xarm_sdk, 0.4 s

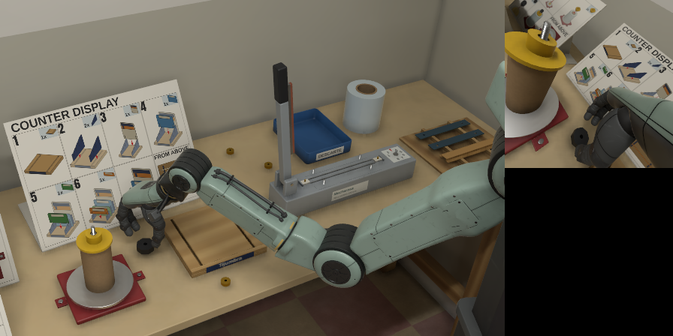R 405 638 54, 1 0 -100, 64 77 1, 52, tips 20 21 148, 31 91 150, 7 92 150, -13 50 72. Camera -740 520 1101, 80 -8 -60, -7 -100 4
arm.set_servo_cartesian([404.9, 638.2, 53.8, 179.4, 0.6, 140.1])
arm.set_gripper_position(381)
arm.move_thumb(19.8, 20.8, 148.2)
arm.move_index(30.7, 91.3, 149.5)
arm.move_middle(7.4, 91.9, 149.8)
arm.move_ring(-13.5, 49.6, 72.0)

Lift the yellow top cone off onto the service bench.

arm.set_servo_cartesian([405.6, 639.0, 65.6, 179.5, 0.6, 140.1])
arm.set_gripper_position(409)
arm.move_thumb(19.9, 18.7, 148.1)
arm.move_index(30.7, 93.8, 149.4)
arm.move_middle(8.4, 92.9, 149.8)
arm.move_ring(-13.5, 48.3, 79.4)
